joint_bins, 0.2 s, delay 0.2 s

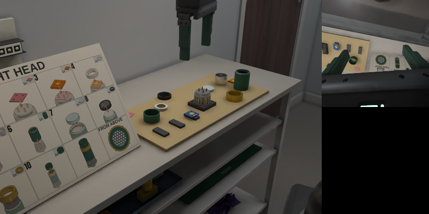R joints 9 11 89 0 80 -9, 421 -123 339, 0 0 -100, 0 100 0, 110. Torso joints 460. Base. Camera 142 568 560, 42 -79 -45, -88 -47 0

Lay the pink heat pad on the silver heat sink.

128 128 128 128 128 128 255 128 137 85 116
